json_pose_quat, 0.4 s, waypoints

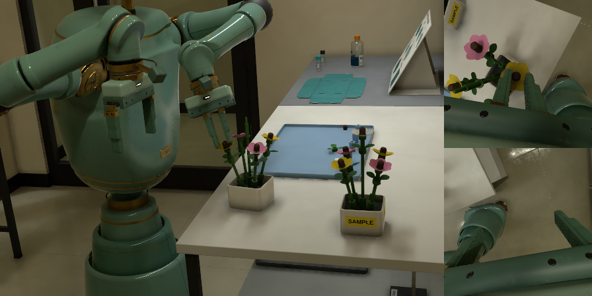R 361 -441 1083, 0 0 -100, 0 -100 0, 110. L 405 -142 979, 36 -21 -91, -90 -34 -28, 20. Base. Camera 1047 -1427 1457, -42 84 -33, 90 42 -8
{"right": {"position": [0.361, -0.441, 1.083], "rotation": [0.001, 1.000, 0.001, 0.000], "gripper": 0.110}, "left": {"position": [0.405, -0.142, 0.979], "rotation": [0.022, -0.791, 0.573, -0.214], "gripper": 0.020}, "base": [0.000, 0.000, 0.000]}

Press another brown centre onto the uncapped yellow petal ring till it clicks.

{"left": {"position": [0.404, -0.144, 0.985], "rotation": [0.023, -0.791, 0.573, -0.213]}}
